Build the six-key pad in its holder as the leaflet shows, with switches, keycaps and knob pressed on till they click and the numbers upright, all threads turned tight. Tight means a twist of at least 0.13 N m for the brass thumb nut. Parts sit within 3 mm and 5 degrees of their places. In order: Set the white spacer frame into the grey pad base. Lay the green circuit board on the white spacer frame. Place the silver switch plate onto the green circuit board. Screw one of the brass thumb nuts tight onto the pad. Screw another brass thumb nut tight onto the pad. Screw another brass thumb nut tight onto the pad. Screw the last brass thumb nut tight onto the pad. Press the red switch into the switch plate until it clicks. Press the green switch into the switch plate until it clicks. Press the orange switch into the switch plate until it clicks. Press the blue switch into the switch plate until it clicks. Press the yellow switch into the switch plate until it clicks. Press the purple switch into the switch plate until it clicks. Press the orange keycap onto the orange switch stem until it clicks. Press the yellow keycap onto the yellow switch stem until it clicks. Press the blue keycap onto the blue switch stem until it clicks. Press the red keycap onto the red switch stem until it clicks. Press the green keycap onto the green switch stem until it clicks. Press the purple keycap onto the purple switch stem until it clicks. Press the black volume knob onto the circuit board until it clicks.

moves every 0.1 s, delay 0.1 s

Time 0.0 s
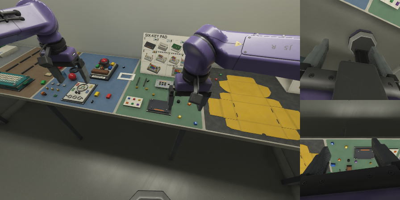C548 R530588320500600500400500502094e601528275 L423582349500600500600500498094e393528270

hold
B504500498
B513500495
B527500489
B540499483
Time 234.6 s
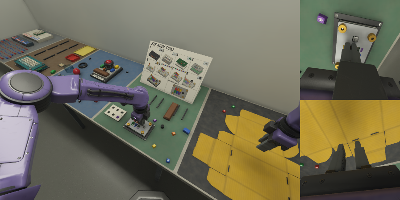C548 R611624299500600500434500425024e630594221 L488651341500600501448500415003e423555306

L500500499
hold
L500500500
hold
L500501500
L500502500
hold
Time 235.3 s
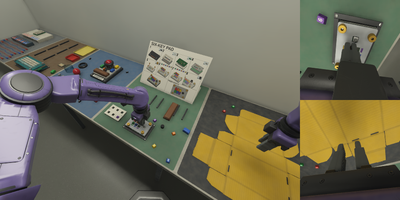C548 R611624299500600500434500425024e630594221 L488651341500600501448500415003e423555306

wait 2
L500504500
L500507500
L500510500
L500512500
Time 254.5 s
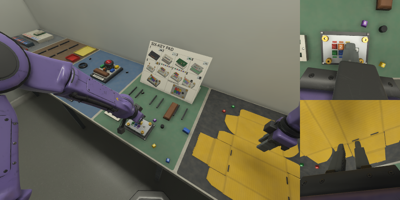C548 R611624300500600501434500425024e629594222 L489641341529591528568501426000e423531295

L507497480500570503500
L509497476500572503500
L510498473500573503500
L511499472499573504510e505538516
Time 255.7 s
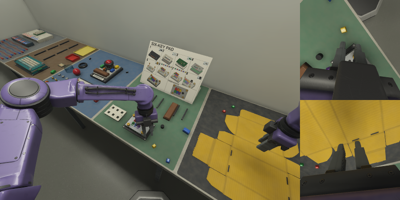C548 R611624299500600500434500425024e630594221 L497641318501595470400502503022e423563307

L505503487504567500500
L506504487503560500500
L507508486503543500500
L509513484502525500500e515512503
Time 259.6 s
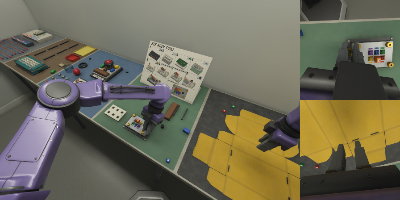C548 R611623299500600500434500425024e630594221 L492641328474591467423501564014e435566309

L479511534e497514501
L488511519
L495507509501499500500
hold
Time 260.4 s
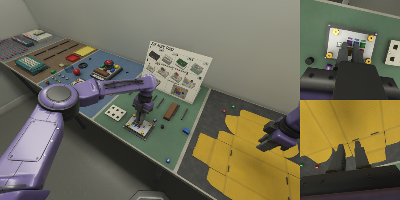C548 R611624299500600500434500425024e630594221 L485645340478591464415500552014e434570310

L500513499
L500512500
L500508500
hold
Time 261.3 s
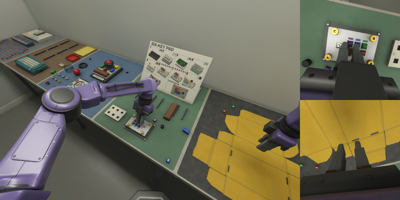C548 R611624299500600500434500425024e630594221 L485649339478591464415500552014e435572310

hold
hold
L500499500
L499494500
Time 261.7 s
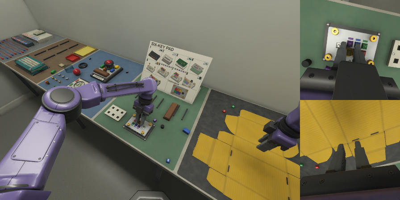C548 R611624299500600500434500425024e630594221 L485649339478591464415500552019e435572310

L499490499
L499490499
L500494499500500500481
L500498500
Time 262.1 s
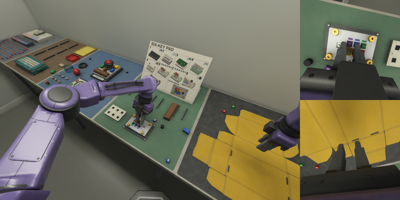C548 R611624299500600500434500425024e630594221 L485646339478591464415500552018e434570310

L500502500
L500509500
L500515500
L500517500
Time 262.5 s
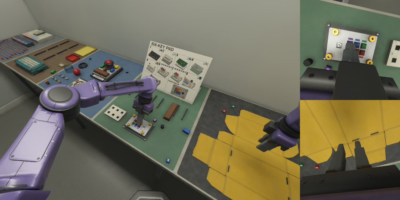C548 R611624299500600500434500425024e630594221 L485648339478591464415500552000e434571310

L500515500
hold
hold
L499511500
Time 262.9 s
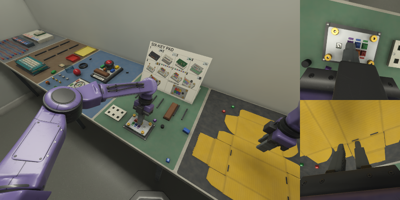C548 R611624300500600501434500425024e630594222 L485649340478591465415500552000e435572311

hold
hold
L499501499
L500492498
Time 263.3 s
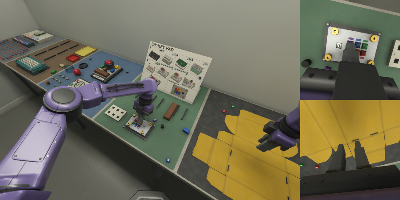C548 R611624300500600501434500425024e630594222 L485649340478591465415500552000e435572311

L506482490
L514474479e494483498
L527475460503496498500
L537482446505493497510
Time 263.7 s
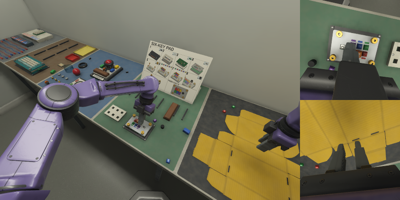C548 R611623299500600500434500425024e630594221 L489643334479591465414500551000e434567309

L545490436506491496507
L548496432507490496511e505485498
L550500430507490496500e514489499
L549502430507490496517e520491499
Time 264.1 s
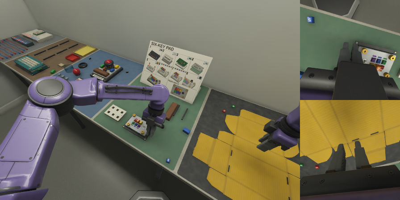C548 R611623299500600500434500425024e630594221 L503640314485594470410499543017e435562309

L544505436506491497500e525493499
L538507445505492497500e525496499
L529511458
L521514470
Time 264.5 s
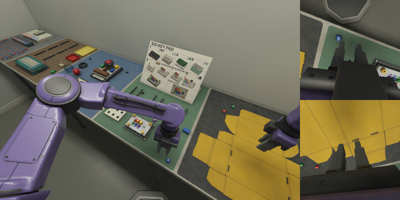C548 R611624299500600500434500425024e630594221 L516643296491596475406500534026e442560308

L512512482
hold
hold
hold
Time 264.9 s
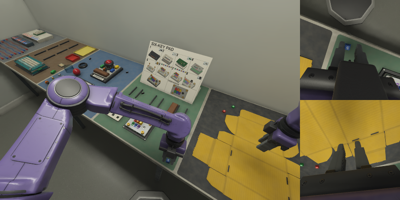C548 R611624299500600500434500425024e630594221 L519646291491597475406500534026e446562308

hold
L501508500494502502500
L501516501489504504500
L501521502486504505500
L501522502488504505500
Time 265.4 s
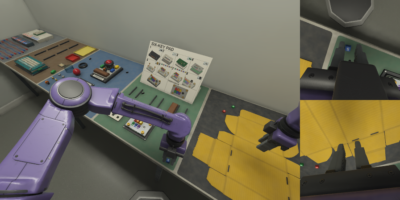C548 R611624299500600500434500425024e630594221 L519648291489595471406500535026e447564309

L501521502492503503500
L500519501
L500513500
hold
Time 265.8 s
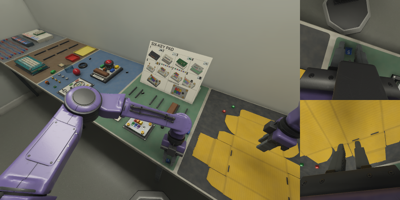C548 R611624299500600500434500425024e630594221 L520655292484591461408500539026e451572308

L500503500
L500501500500500500494
hold
hold
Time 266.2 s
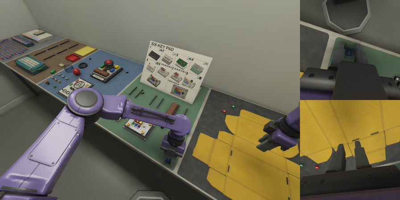C548 R611624299500600500434500425024e630594221 L520656292484591461408500539020e452572308

hold
hold
hold
L500500500500500500491
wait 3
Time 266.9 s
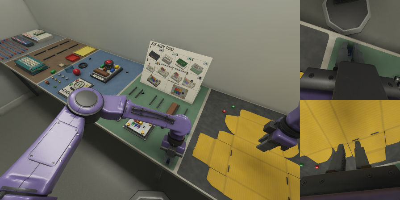C548 R611624299500600500434500425024e630594221 L520656292484591461408500539014e452573308

L499500500500500500496
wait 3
L500489500
L498478503
L490466511e485480501
L479460523e477479502
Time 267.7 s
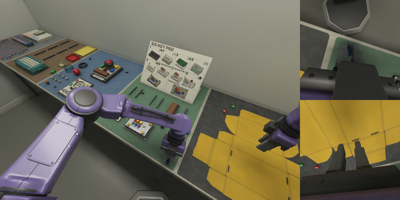C548 R611624299500600500434500425024e630594221 L519652292484591461408500539014e450569309

L465464538500503500500
L454472550500505501500
L446484559500507501500
L443492563500507501500
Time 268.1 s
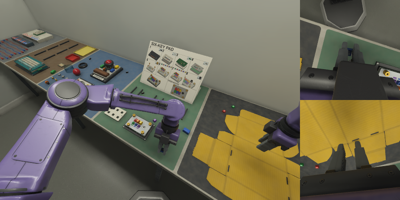C548 R611624299500600500434500425024e630594221 L509642304483591462409500541014e439564309

L442497564500507500500e467503499
L442500563500507500500e471508499
L447503558500507500500e477511499
L453506550500506501500
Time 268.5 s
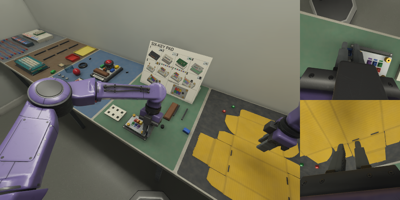C548 R611623299500600500434500425024e630594221 L491640324480591463412501548014e429565309

L464510539
L474512528
L485510517
hold
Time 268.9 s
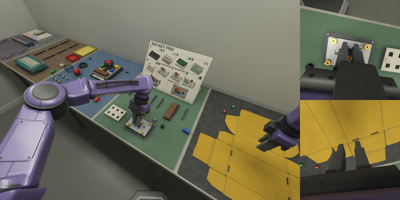C548 R611624299500600500434500425024e630594221 L480643336478591464414500552014e427567309

hold
hold
hold
L500505500500501500500
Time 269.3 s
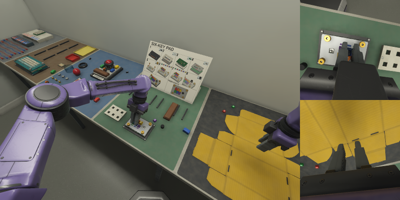C548 R611624299500600500434500425024e630594221 L478644338478591464415500552014e427568309

L500510500500502500500
L500513500
L500512500
L500509500
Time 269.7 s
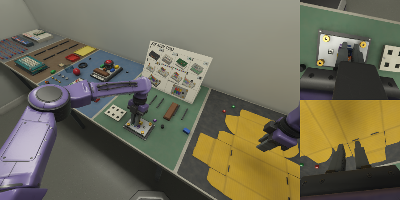C548 R611624299500600500434500425024e630594221 L478647338477591464415500553014e428570309

hold
hold
hold
hold
L500500500500500500510
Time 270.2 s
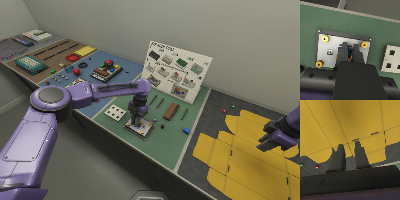C548 R611624299500600500434500425024e630594221 L478649338477591464416500553014e428571309

L500500500500500500505
hold
hold
L500496500
L500490499500499500500
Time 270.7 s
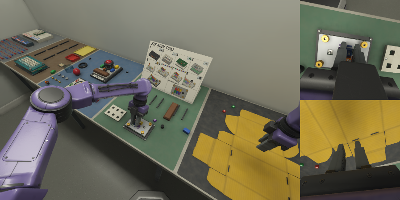C548 R611624299500600500434500425024e630594221 L478649338477591464416500553019e428571309

L500488499500498500500
hold
L500497500500499500481
L500501500
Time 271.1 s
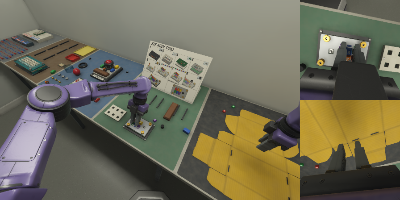C548 R611624299500600500434500425024e630594221 L478646338478591464415500552019e427569309

L500506501
L500512500
L500516500
L500516499
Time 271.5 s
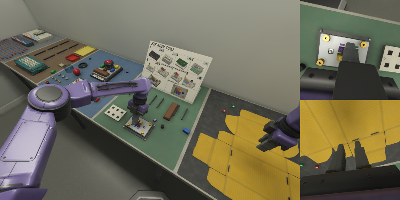C548 R611624299500600500434500425024e630594221 L478648338478591464415500552000e428571309

L500512500
L499512499
hold
hold
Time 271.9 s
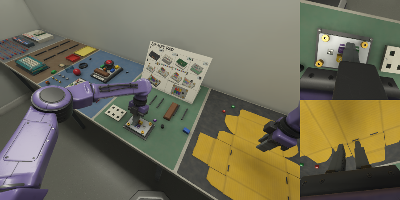C548 R611624300500600501434500425024e630594222 L479649339478591465415499552000e429571310

hold
R500501507499491501500 L499501499e497504500
R500503512499481501500 L497491498
R501505520499466502500 L488480495
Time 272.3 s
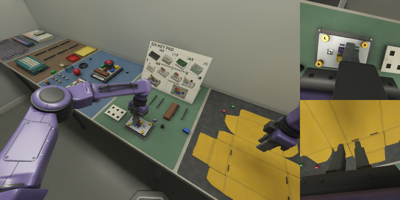C548 R611624300500600500435500424024e630594222 L478649339478591465415499552000e428571310

R501506525499453503500 L477470490500497499500
R501506529499443504500 L466469485503479500500
R502507532499436504500 L459475481507459501500
R502508535499432505500 L451481479509442501500e424477465
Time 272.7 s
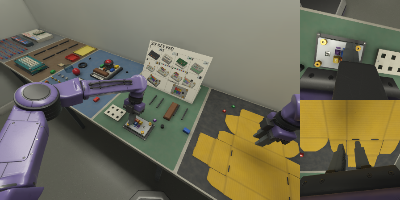C548 R611625307497600497483497402024e633585230 L471640335481591464410499543000e415563306

R502509536499431505500 L444484477510434501500e414481450
R503509536499430505500 L436485474511430501500e410486434
R503509535499430505500 L431485471511428502500e413494420
R503509535499430505500 L427485470510428503500e420505408
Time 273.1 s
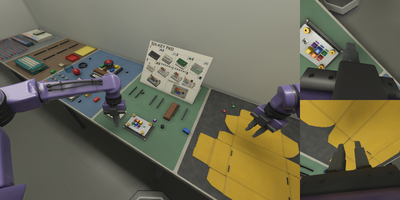C548 R612629318495600492555496417024e633571243 L453636328504596471403496475000e388558287

R504509536499430505500 L426486470509428504500e432519401
R504510537498430504500 L425486470506428507500e446534400
R505510537498430502500 L424487469503429509500
R505510537498430500500 L423486469501429511500
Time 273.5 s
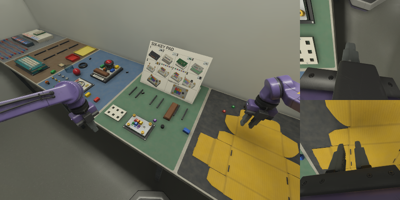C548 R614631330499599487597498478024e629560258 L430631319515598489450498414000e368566256

R506510537498429498500 L422487469500429512500e490563420
R506509537498429497500 L424488470499432512500
R506509537498429496500 L427489472499436511500
R506509536498429496500 L439490476499448510500
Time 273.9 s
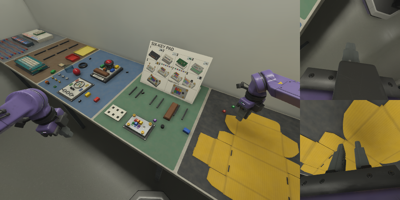C548 R615634341511599487586497552024e622556270 L406627309508600499523497403000e366585232

R505509535498430495500 L453492481499460508500
R505509533498430495500 L471495488499475505500
R504509531498430495500
R503509529498430496500
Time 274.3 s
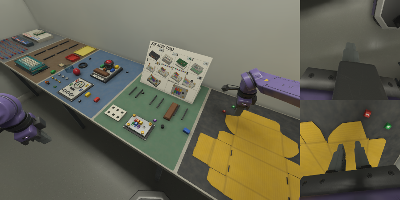C548 R617637352522598498526497597024e618555276 L392624304501600501561500420000e368588225

R502509527498433496503
R502510527498445497500
R502512528499459497500
R501516526500475498500
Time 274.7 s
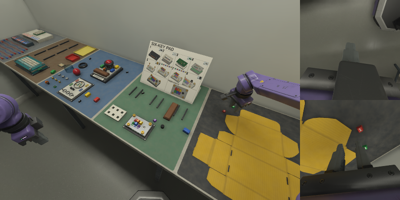C548 R618640360523597510463499593027e618556277 L391624303500600500563500422000e368588225

R501518523
R501514515
hold
hold
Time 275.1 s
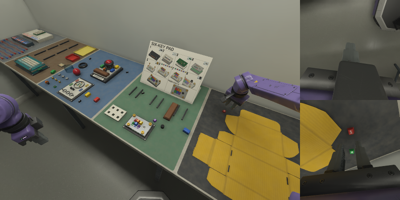C548 R618645367522597514444500583027e614560282 L391624303500600500563500422000e368588225

hold
R500500500
hold
hold
hold
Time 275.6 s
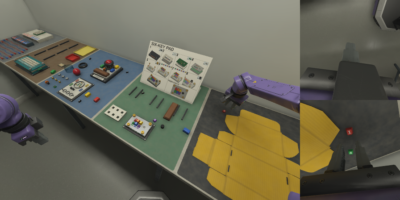C548 R618646368522596515444500583027e614560283 L391624303500600500563500422000e368588225

R500508501503499495500
R500516502506498490500
R499522502508498488500
R498522502508498489500
R498520501
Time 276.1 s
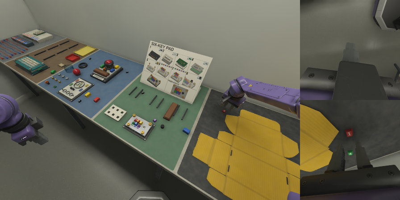C548 R618649368529594519443500582027e614561283 L391624303500600500563500422000e368588225

R499518500
R499513500
hold
hold
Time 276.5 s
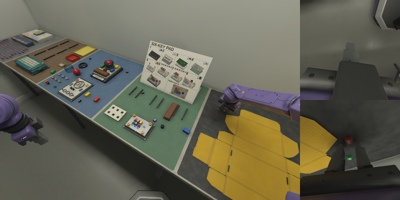C548 R618656369534591524442500582027e613563285 L391624303500600500563500422000e368588225

R500500500500500500493
hold
hold
hold
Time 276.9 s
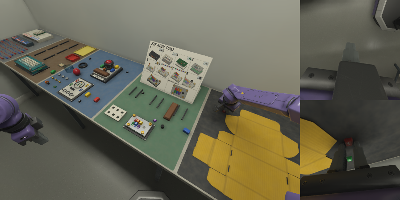C548 R618656369534591524442500582020e613563285 L391624303500600500563500422000e368588225

hold
hold
R500500500500500500491
hold
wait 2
